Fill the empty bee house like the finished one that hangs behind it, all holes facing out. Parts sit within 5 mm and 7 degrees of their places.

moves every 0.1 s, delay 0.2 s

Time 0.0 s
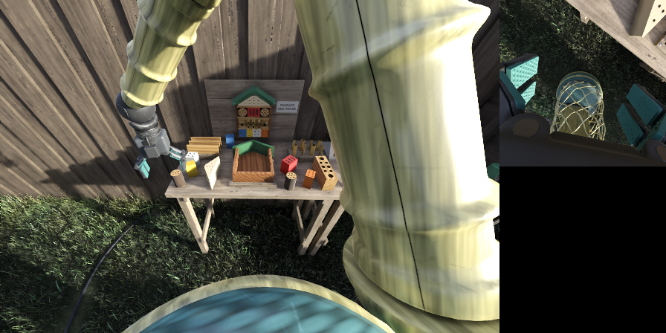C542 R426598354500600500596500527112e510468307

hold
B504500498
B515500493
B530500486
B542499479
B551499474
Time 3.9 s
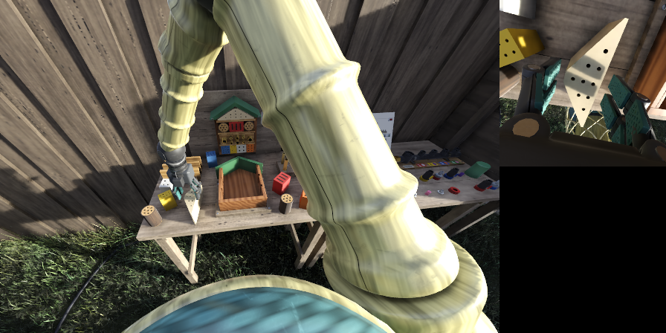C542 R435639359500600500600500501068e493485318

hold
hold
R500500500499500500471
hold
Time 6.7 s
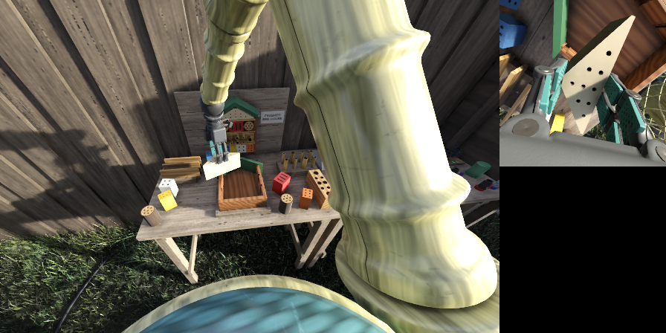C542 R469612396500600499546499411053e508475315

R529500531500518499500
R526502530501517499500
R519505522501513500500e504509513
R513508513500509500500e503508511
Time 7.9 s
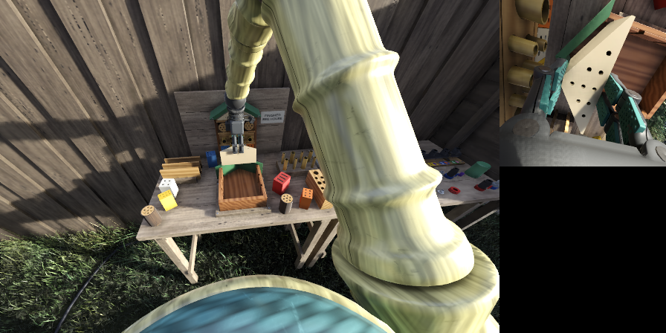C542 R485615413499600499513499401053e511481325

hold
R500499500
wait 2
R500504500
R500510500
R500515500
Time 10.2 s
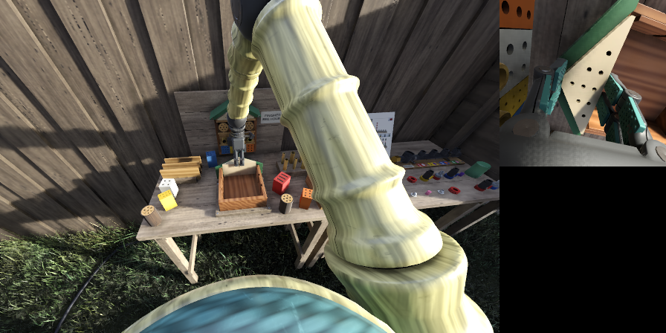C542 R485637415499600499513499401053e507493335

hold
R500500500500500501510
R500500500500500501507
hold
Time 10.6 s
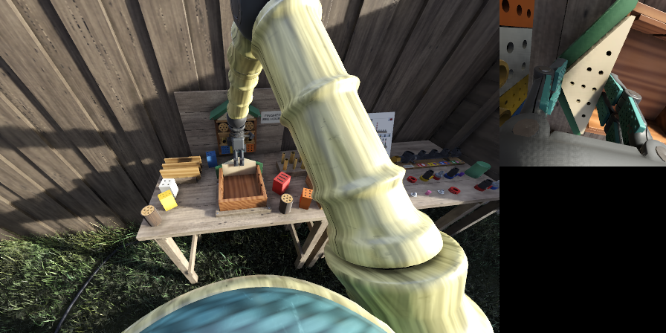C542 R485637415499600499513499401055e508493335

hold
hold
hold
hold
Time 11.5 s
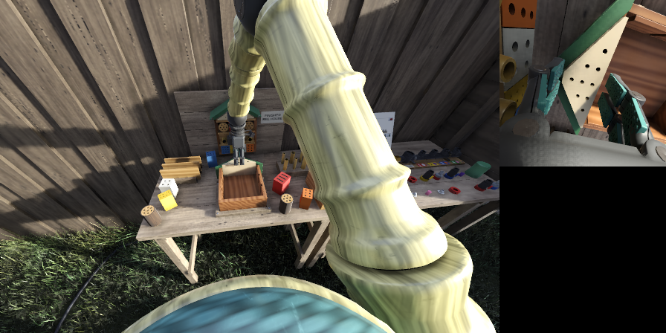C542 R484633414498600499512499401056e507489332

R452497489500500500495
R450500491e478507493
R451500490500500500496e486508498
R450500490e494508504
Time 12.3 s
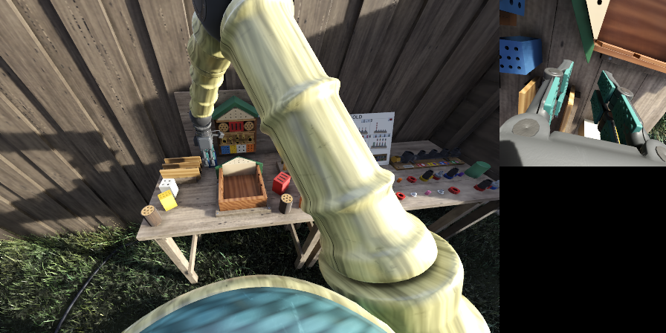C542 R447629405499600499512499401036e495493328

R450500490500499501495e492516509
R451501492e493519511
R454502495e492522512
R466505501e491521510
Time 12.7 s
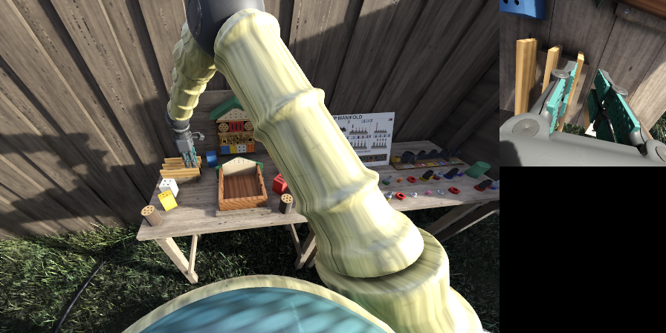C542 R423629400499600499513499401025e490501332

R480506506e491517507
R492504505e496509504
R498501502e499503502
R500499500
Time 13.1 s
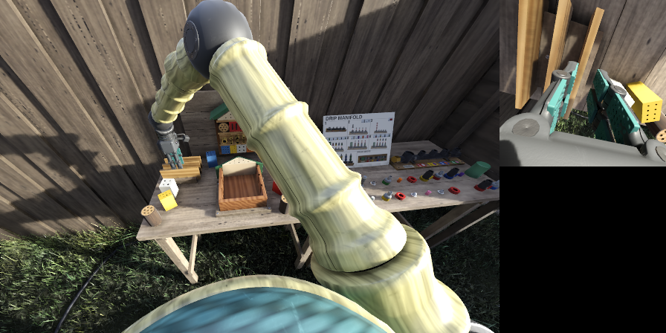C542 R410631401499600499513499401025e487508335

hold
R500501500
R501508500e504506507
R501516500e507511512
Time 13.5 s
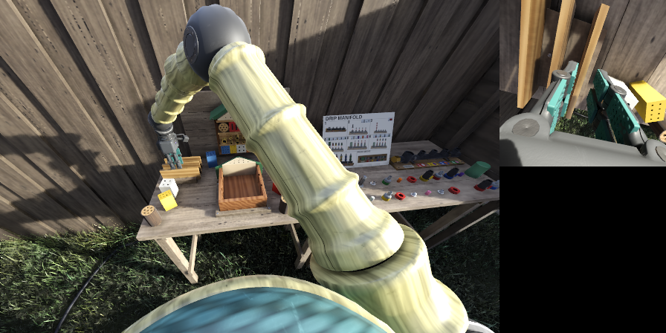C542 R410631401499600499513499401025e486508335

R501519501500501500500e504512511
R501517501e499510506
R500510499e498505502
Re499502501
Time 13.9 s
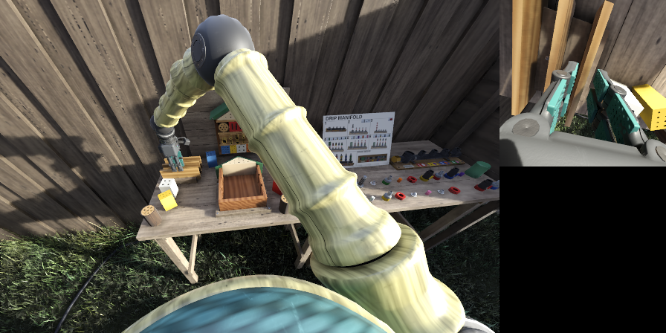C542 R411638402499600499512499401025e488513339

hold
hold
R500500500500500500475
hold
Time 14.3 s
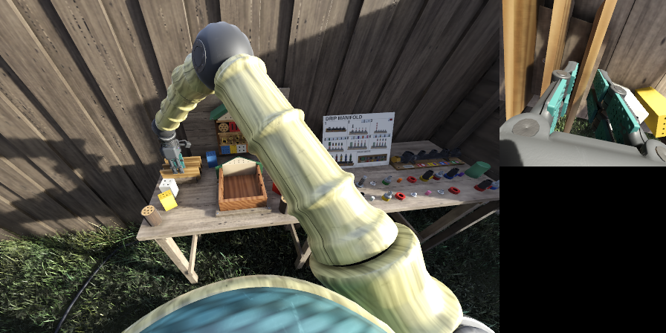C542 R411640402499600499512499401025e488513339

hold
hold
hold
hold
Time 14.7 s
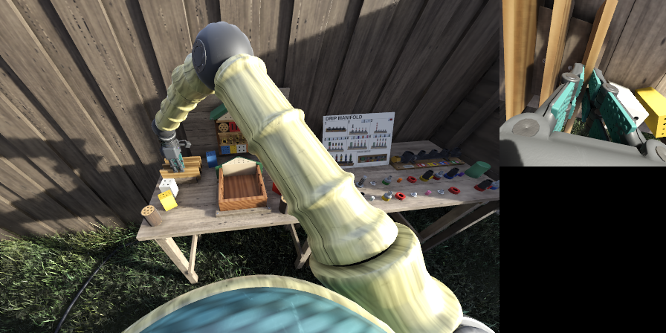C542 R411640402499600499512499401009e488513339

R500490500
R500479500
R500463499
R501453499e511476490
R506449500e516474491
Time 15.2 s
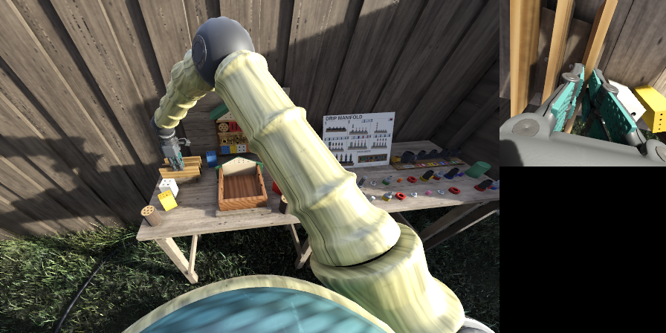C542 R411634401499600499512499401009e489508337

R514453501e520473491
R530467503e527473495
R544482503e533475499
R552493504e537478501
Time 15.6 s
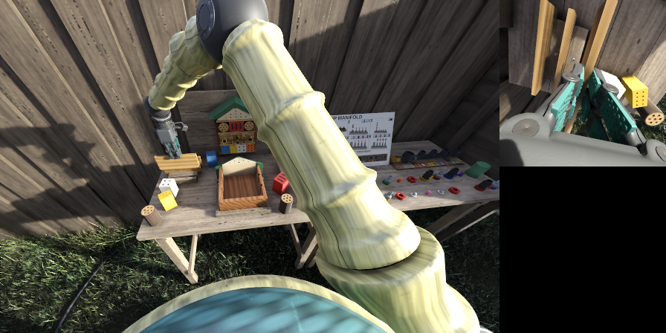C542 R415613402499600500512500401009e498496333

R555498504e537482501
R554499504e536484501
R553499503e535485501
R553499503e536486501
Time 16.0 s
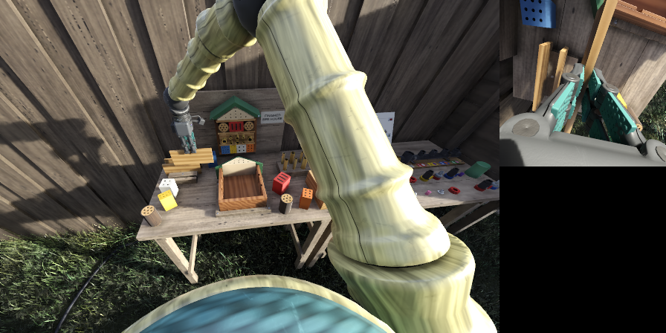C542 R434610403498600499512500401009e510490333

R554500504e536488500
R553499504e536490499
R553499504e536491499
R552500503e536492499
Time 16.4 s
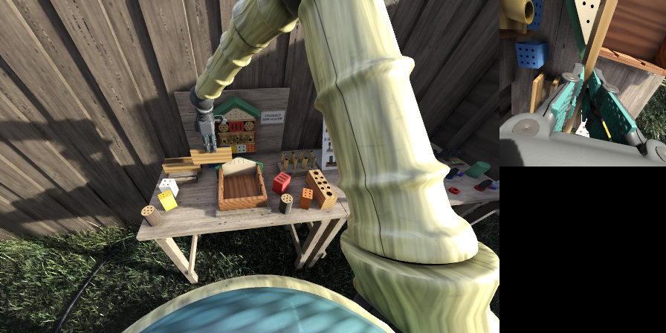C542 R458611405498600499512500401009e526483334

R549502503
R537506502
R523508501
R510506501
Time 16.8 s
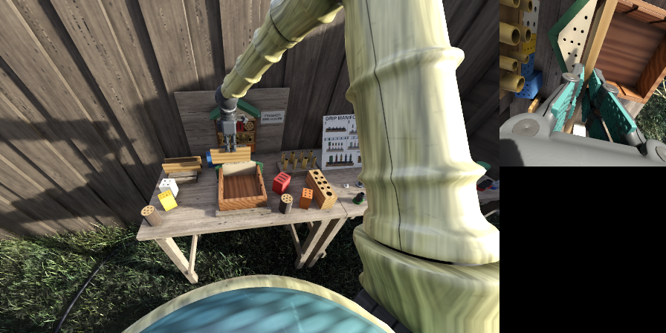C542 R482611406498600499512500401009e544480333

hold
hold
hold
R499501500
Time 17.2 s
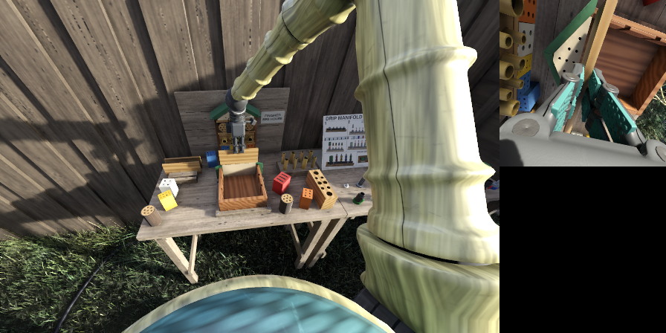C542 R487613407499600499512499401009e545480333

R499504500
R500505500
R500505500
R500505500
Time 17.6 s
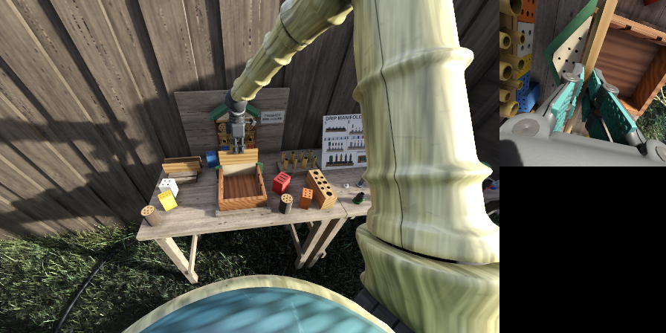C542 R486615407499600499512499401009e544480334

R500505499
R500505499
R499505500
R499505500
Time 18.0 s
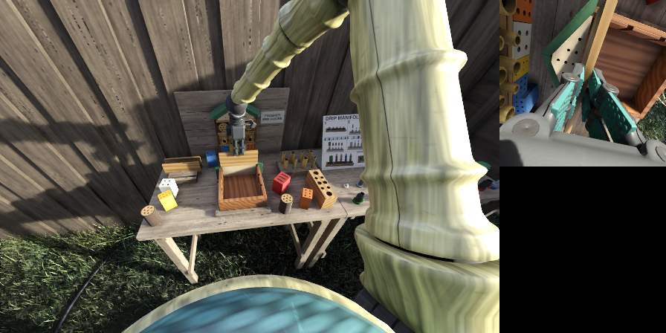C542 R487617407499600499512499401009e544481335

R500505500e502504504
R500505500
R500505500
R500505499
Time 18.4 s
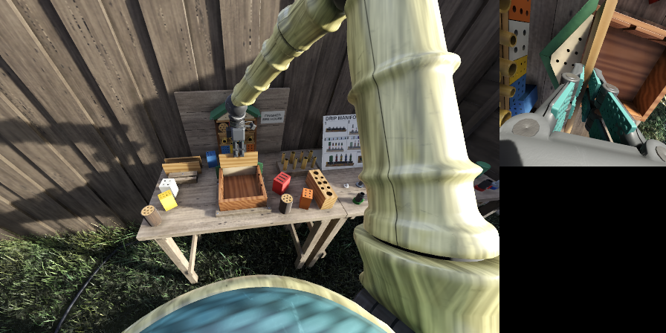C542 R486620407499600499512499401009e544483336

R500505499
R500505499
R500503500
hold
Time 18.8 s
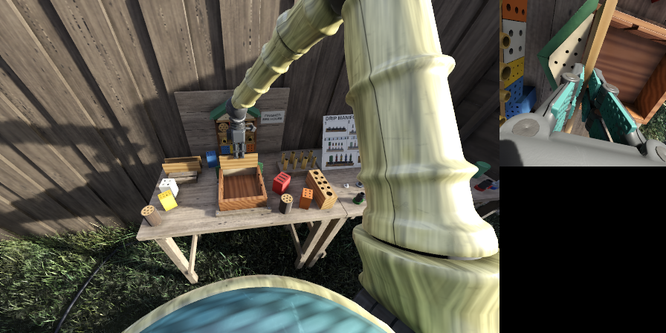C542 R487622407499600499512499401009e543484337

hold
hold
R500508500
R500517500
R499523500
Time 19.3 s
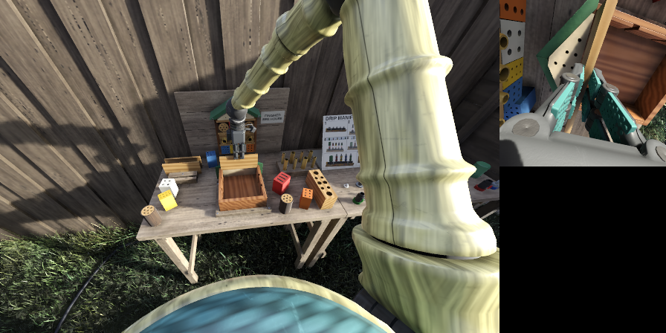C542 R486622407499600499512499401009e543484337

R500524499e495513511
R500518499500500500500
R500512499
hold
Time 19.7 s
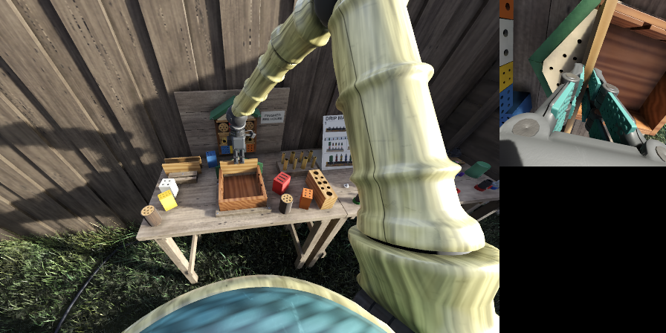C542 R486632407499600499512499401009e540490342

hold
hold
hold
R500500500500500500510
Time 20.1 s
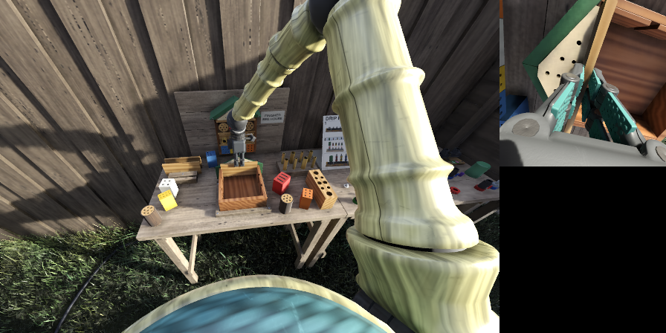C542 R486635407499600499512499401009e540490342

R500500500500500500508
hold
hold
hold
hold
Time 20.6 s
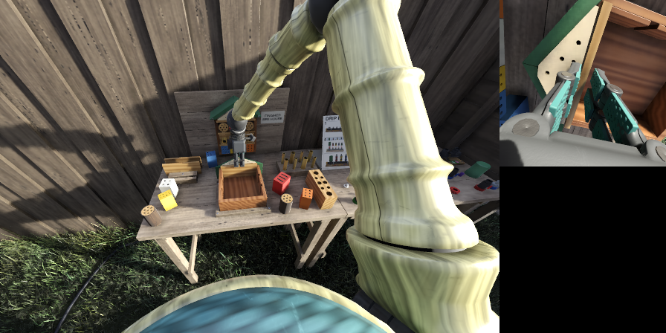C542 R486635407499600499512499401017e539490343

hold
hold
hold
hold
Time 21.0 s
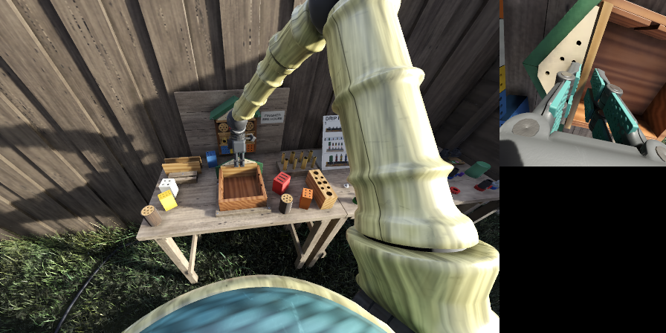C542 R486635407499600499512499401017e539490342

R497491500
R491484500
R473486501
R455493502500500500503e473507502
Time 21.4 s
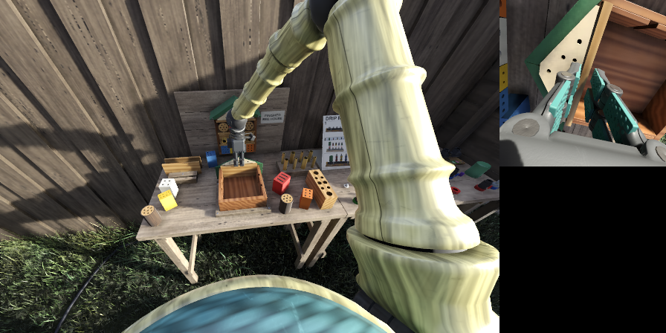C542 R485631407499600499512499401017e539489341

R445498504e467513504
R445500505e464514503
R446500504e463516503
R445499504e463517502
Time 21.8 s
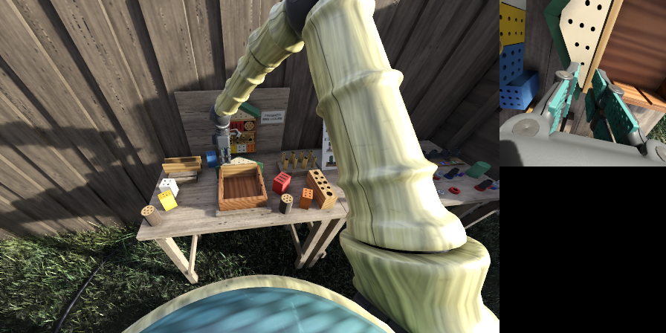C542 R467629408499600499512499401020e530491341

R444501503e463518501
R444501504e464520501
R445500503500500500503e465521500
R446500504e465524500
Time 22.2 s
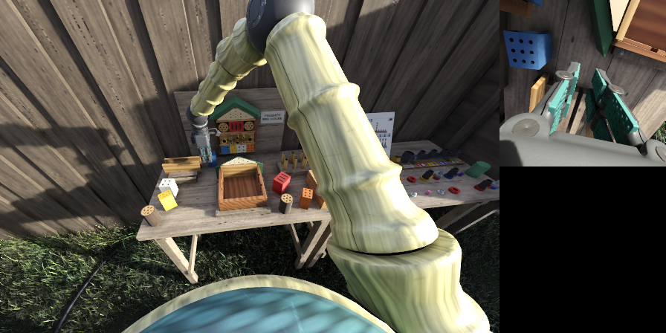C542 R443629410499600499512499401020e513499342

R445500504e465525499
R448502503e467526498
R460504502e474522498
R474506501501499501500e483517499
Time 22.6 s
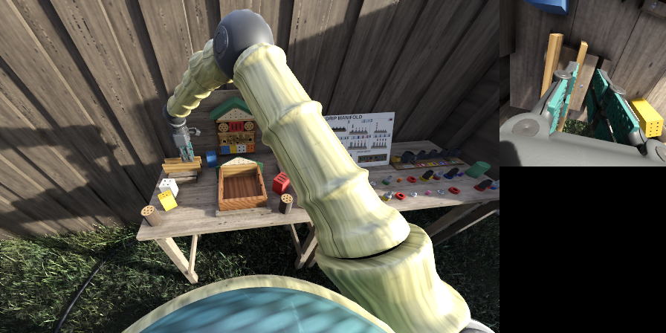C542 R419630412500600498512498401023e497510343

R488504501e492508500
Re499502500
hold
hold
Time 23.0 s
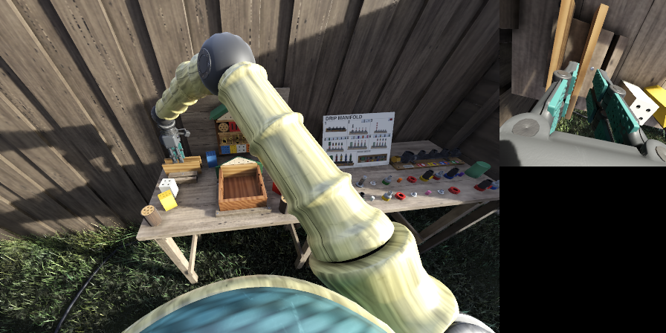C542 R409631412499600499513499401023e489517342

R501505500
R500511500
R500515500
R500515501
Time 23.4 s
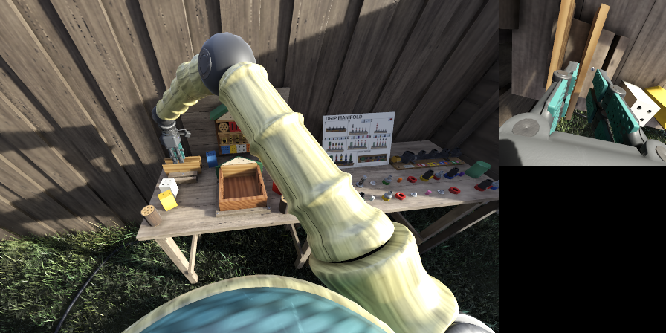C542 R409633413499600499513499401023e488518343

R500513500
R500511500
R500507500
R500503500
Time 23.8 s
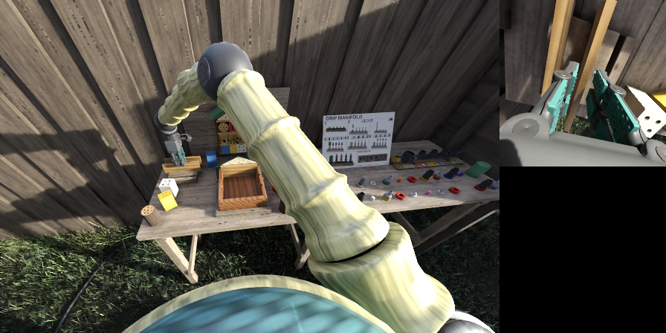C542 R409639413499600499513499401023e488521344

hold
R500499499500501500477
hold
hold
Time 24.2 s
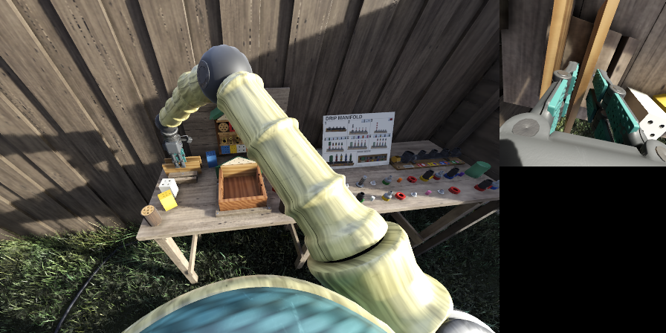C542 R409640413499600499512499401021e487522344

hold
hold
hold
R500491500
R500480500e505489498
